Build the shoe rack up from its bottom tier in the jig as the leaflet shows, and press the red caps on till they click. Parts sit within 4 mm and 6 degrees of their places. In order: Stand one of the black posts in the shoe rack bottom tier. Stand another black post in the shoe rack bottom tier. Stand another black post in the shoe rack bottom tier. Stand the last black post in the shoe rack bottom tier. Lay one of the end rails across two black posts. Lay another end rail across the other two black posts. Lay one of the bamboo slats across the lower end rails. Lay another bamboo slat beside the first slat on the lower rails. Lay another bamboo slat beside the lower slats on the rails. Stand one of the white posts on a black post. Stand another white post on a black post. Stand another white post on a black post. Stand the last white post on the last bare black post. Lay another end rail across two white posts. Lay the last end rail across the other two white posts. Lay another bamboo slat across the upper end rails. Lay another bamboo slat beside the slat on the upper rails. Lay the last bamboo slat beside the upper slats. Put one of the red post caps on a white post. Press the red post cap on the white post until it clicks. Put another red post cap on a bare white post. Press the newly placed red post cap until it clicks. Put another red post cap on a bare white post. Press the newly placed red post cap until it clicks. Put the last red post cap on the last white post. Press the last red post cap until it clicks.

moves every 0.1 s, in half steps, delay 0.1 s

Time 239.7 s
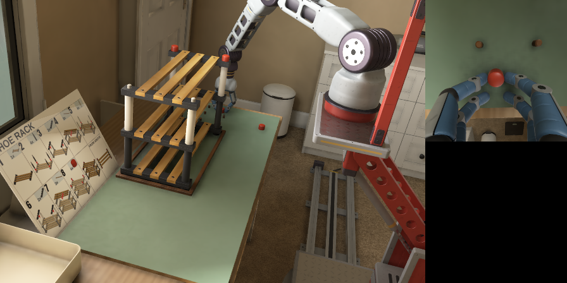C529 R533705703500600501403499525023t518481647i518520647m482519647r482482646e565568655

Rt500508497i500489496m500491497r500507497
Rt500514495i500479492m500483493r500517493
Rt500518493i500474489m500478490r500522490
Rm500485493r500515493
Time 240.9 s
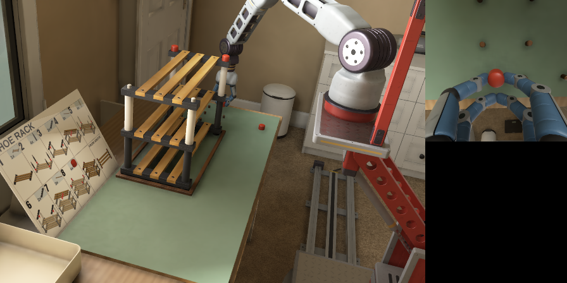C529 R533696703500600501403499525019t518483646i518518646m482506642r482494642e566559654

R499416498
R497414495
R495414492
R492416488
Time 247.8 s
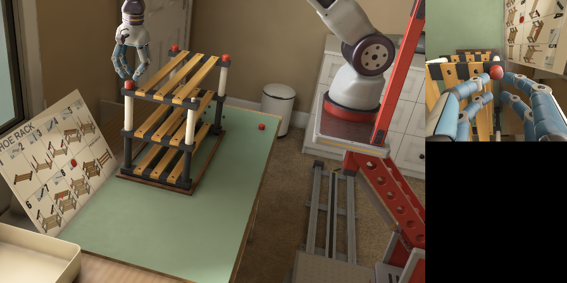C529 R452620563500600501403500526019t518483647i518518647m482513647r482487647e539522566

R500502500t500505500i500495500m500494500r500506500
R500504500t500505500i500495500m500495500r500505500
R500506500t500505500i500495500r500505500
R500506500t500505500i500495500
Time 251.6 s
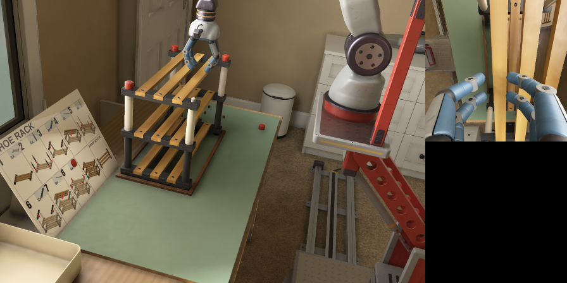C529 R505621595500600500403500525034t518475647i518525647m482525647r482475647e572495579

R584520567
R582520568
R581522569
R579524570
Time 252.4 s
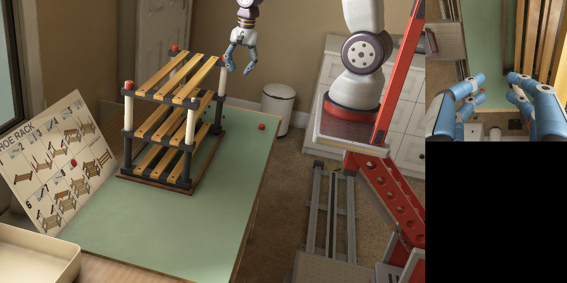C529 R539631626500600500403500525034t518475647i518525647m482525647r482475647e584492594

R566542576
R562544577
R560550575
R558556572
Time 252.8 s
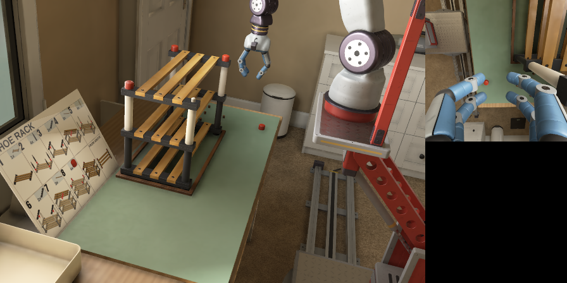C529 R553640642500600500403500525034t518475647i518525647m482525647r482475647e586495607

R556562571
R552566569
R547574562
R542580558
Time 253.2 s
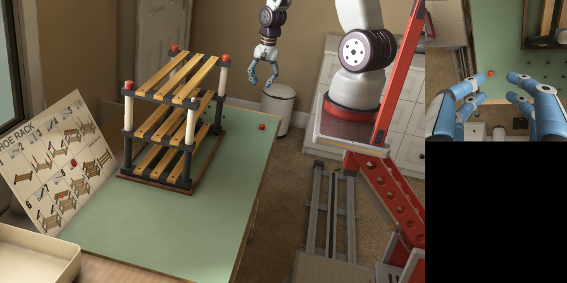C529 R565654658500600500403500525034t518475647i518525647m482525647r482475647e586504623

R538588552
R533594543501500502500
R526600533
R521600525
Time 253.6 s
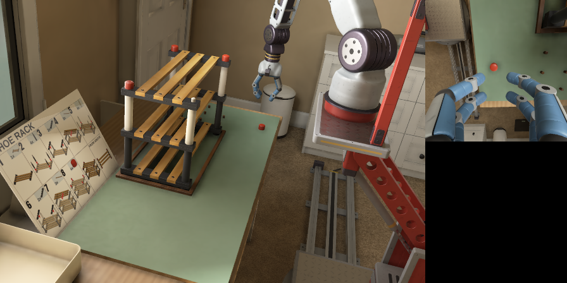C529 R573674668500600500403500525034t518475647i518525647m482525647r482475647e586519641

R513594516
R505580508
R502558503
R500536500
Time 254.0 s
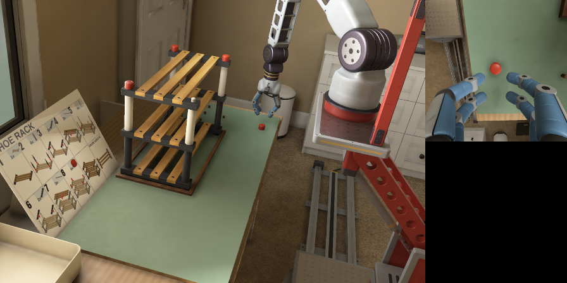C529 R575693671500600500403500525034t518475647i518525647m482525647r482475647e583536653

R500516500
hold
hold
hold
R502508499
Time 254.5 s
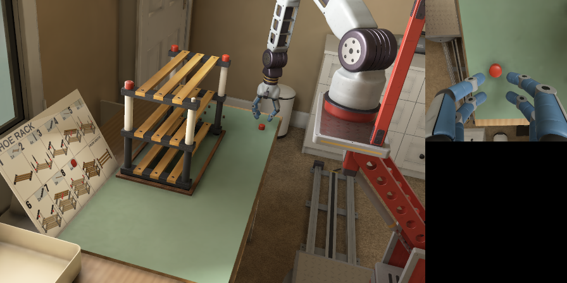C529 R575696671500600501403500525034t518475647i518525647m482525647r482475647e583541655

R502520499
R502534499
R500540500t500502500i500498500m500498500r500502500
R500536500t500506500i500495500m500494500r500505500
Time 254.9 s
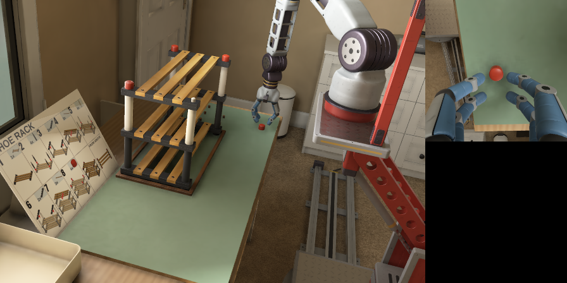C529 R575701671500600500403500525034t518475647i518525647m482524647r482475647e582544657

R500524500t500509500i500492500r500509500
R500512500t500506500i500495500m500495500r500505500
Rt500501500i500500499m500495500r500505500
Rt500504499i500495499m500496499r500504499
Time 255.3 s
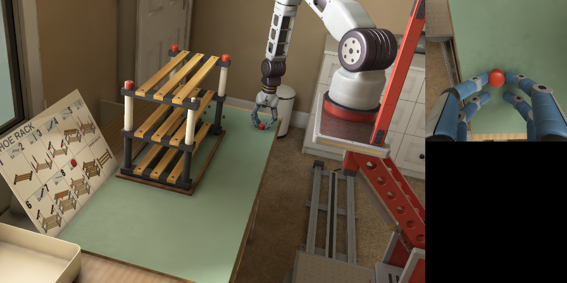C529 R575705671500600501403500525024t518481647i518521647m482518647r482482647e581550659

Rt500511496i500485495m500488495r500513495
Rt500517493i500476491m500481491r500520491
Rt500518492i500474489m500481491r500519491
Rt500519492i500473489m500487494r500513494
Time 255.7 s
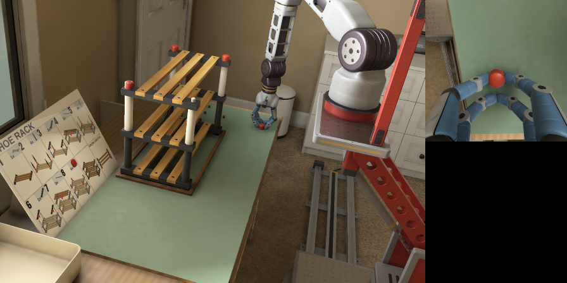C529 R575706671500600501403499525020t518483646i518519646m482506642r482495642e581550659

Rt500513495i500481493m500494498r500505498
R500498500t500509497i500487496m500500501r500499501
R500488500
R498474497
R490456485
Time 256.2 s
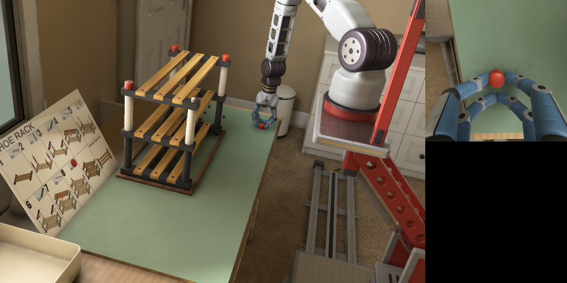C529 R575705671500600501403500525021t518483647i518520647m482507643r482493643e581549659

R479442468
R466438448
R454440429
R449444421
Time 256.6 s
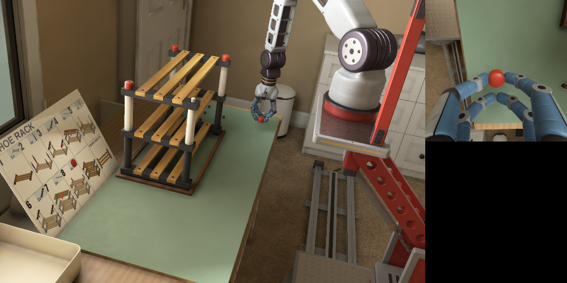C529 R571693664499600501403499525021t518483647i518520647m482507643r482493643e578538651

R451444420i500485495m500498499r500503499
R451444420t500512496i500483494m500495498r500505498
R449442421t500514495i500480493m500493497r500507497
R449444421t500512496i500483494m500495498r500504498
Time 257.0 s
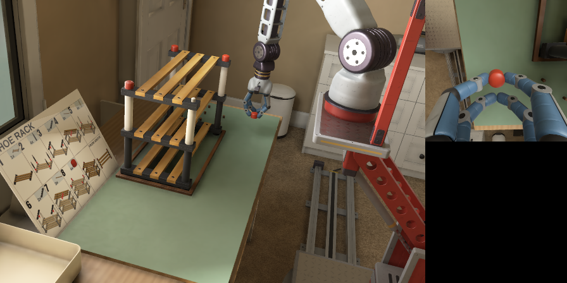C529 R560681647499600501403499525021t518483647i518519647m482507643r482494643e569525636

R451444420t500513495i500480493m500494497r500506497
R451444420t500515494i500478491m500491496r500509496
R449444421t500517493i500475490m500489494r500511494
R449444421t500518492i500473488m500487493r500513493
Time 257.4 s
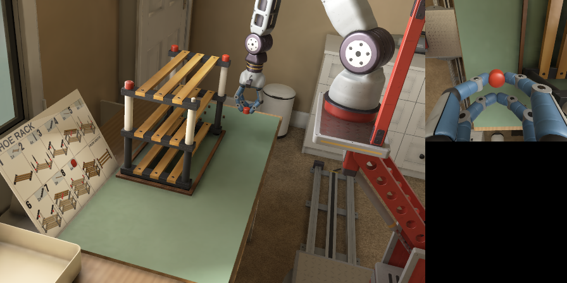C529 R550669630499600501403499525020t518483647i518519647m482506643r482494643e564514618

R451444420
R451444420
R449444421
R449444421
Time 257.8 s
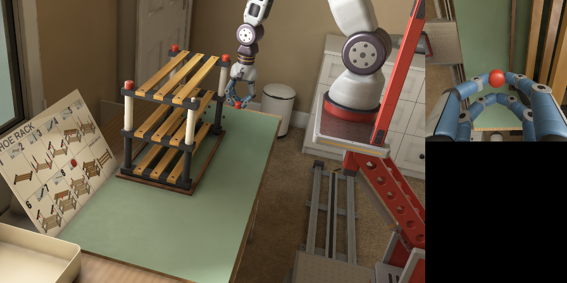C529 R539657612500600501403499525020t518484647i518519647m482506643r482495642e564504599

R451446420
R448446419
R448446419
R449446421
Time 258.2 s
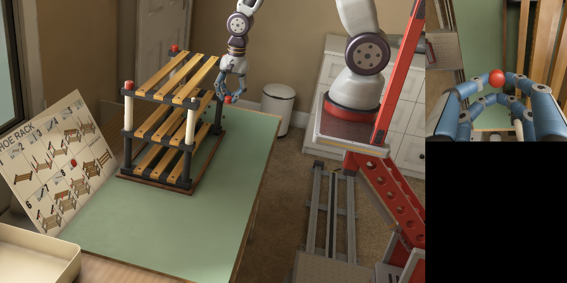C529 R528645595499600501403499526020t518484647i518519647m482506643r482495642e568498584

R449446421
R448446419
R450448418
R450450418
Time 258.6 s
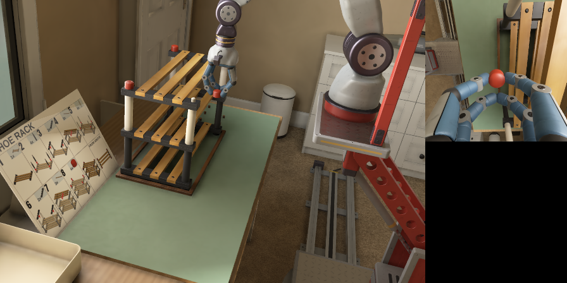C529 R517633578499600501403499525020t518484647i518519647m482506643r482495642e572494573

R448452419
R449456421
R452462426
R463480438
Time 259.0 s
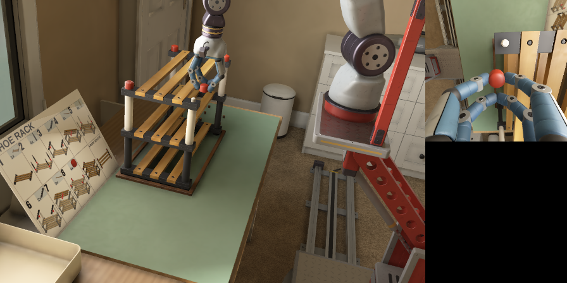C529 R506623560499600501403499525020t518484647i518519647m482506643r482495642e573494565

R471498455
R484514475
R495522492
R500514500
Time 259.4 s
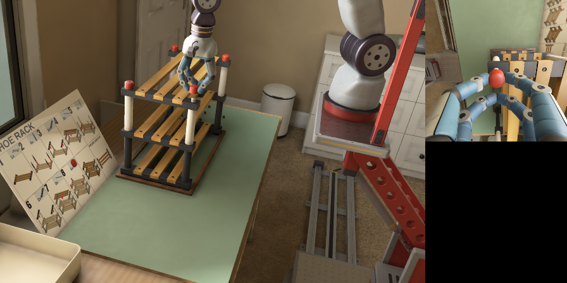C529 R500621550500600501403499525020t518484647i518519647m482506643r482495642e570496560

hold
hold
R500502500
hold
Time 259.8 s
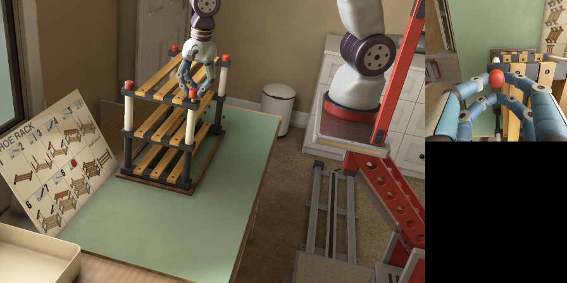C529 R500623550499600500403499526020t518484647i518519647m482506643r482495642e569496560

R500504500501500502500
R501508502499500503500
R501510502499500503500
R501510502
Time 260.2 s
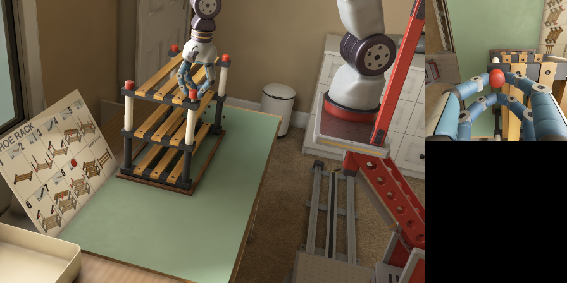C529 R500624550498600500403498526020t518484647i518519647m482506643r482495642e569497560

R502510499
R500510500
R500510500
R500508500
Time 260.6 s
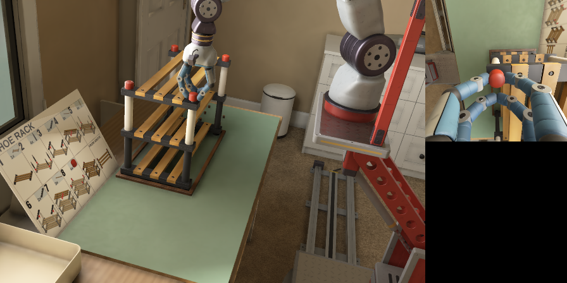C529 R500626550498600500403498525020t518484647i518519647m482506643r482495642e568497560

R500508500
R500508500
R500506500
R500506500
R500500500
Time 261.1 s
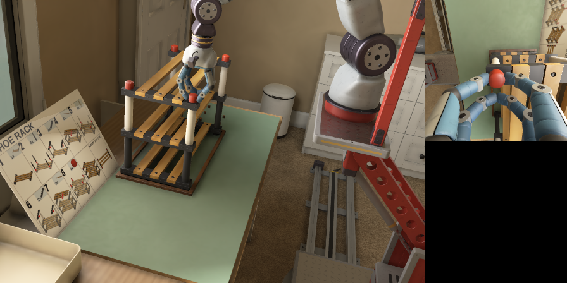C529 R500627550497600500403498525019t518484647i518519646m482506643r482495642e567498560

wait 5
R500500500t500510497i500485495m500493497r500507497
Rt500501500i500498500m500499500r500501500
R500498500t500499500i500501500m500501500r500499500
R500498500
R500498500t500500499i500500499m500501499r500499499
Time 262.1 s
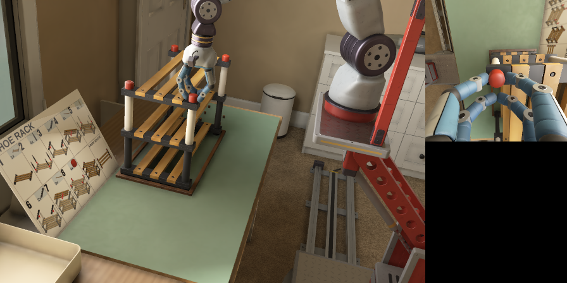C529 R500627550498600500403498526024t518482647i518521647m482507643r482493643e567498560

R500494500t500499500
R498486501501500497500t500496499i500504499m500504500r500496500
R498480501t500495499i500504500m500509502r500490502
R498478501501500497500t500497499m500511503r500489503
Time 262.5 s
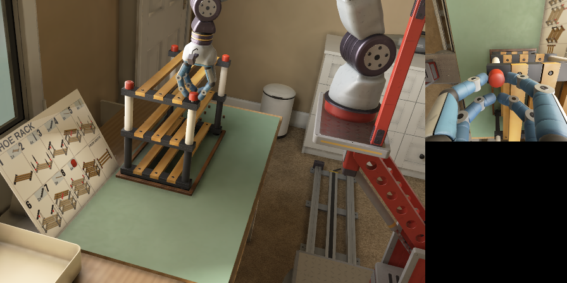C529 R500625550499600501403499526028t518479646i518523646m482510643r482491643e568497560

R501476502t500502501i500499501m500505504r500495504
R498482501i500496500m500500502r500500502
R500488500t500504500i500495500
R499494498t500506500i500495500m500495500r500505500
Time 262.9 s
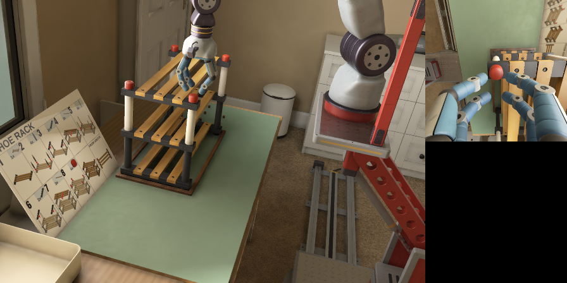C529 R500621550500600501403499526027t518480647i518522647m482517646r482484646e570496561

R500496500t500506500i500495500
Rt500505500i500495500m500495500r500504500
R500502500t500506500i500495500m500495500r500505500
R500504500t500505500i500495500m500495500r500505500
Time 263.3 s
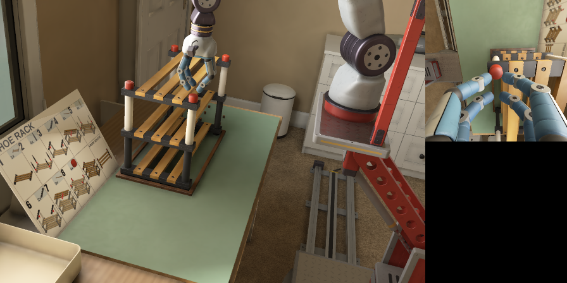C529 R500620550500600501403499526014t518486647i518517647m482512647r482488646e570496561

R500504500t500505500i500495500m500495500r500505500
R500504500t500505500i500495500m500495500r500505500
R500506500t500505500i500495500m500496500r500504500
R500508500i500495500
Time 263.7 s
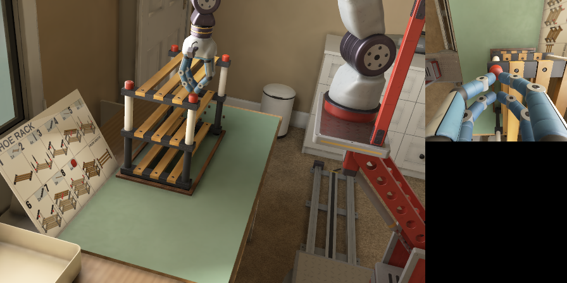C529 R500621550500600501403499526002t518493647i518511647m482507647r482493647e570496561

R500508500i500495500
R500510500t500504498i500495498m500493497r500506497
R500510500t500513493i500483491m500481490r500519490
R500516500t500524485i500468479m500465477r500535477
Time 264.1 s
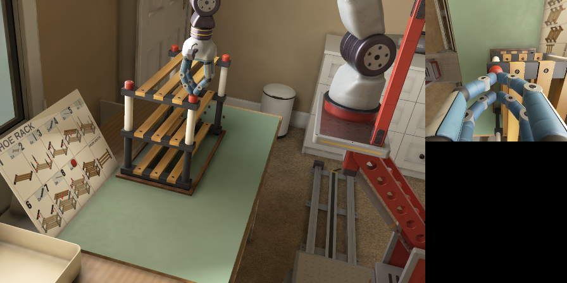C529 R500622550499600501403499525000t518495647i518508647m482506647r482494647e569496560

R502518499t500531478i500458467m500456464r500544464
R503522501r500543465
R503526501t500529480
R503530501i500459469
